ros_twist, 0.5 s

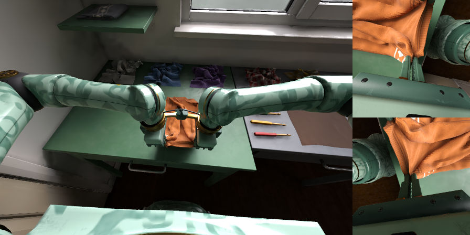R 371 -62 843, 2 10 -99, 100 -2 1, 4. L 372 63 845, 1 -10 -99, -100 1 -2, 6. Base. Head 3 55. Camera 181 4 1263, 57 3 -82, 5 -100 0

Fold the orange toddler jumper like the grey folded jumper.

right_twist: {linear: {x: 0.086, y: -0.004, z: 0.074}, angular: {x: 0.00, y: 0.05, z: 0.00}}
right_gripper: {position: 0.000}
left_twist: {linear: {x: 0.086, y: 0.004, z: 0.074}, angular: {x: 0.01, y: 0.05, z: 0.00}}
left_gripper: {position: 0.007}
cmd_vel: {linear: {x: 0.000, y: 0.000}, angular: {z: 0.000}}
head: {pan: 0.00, tilt: 0.00}
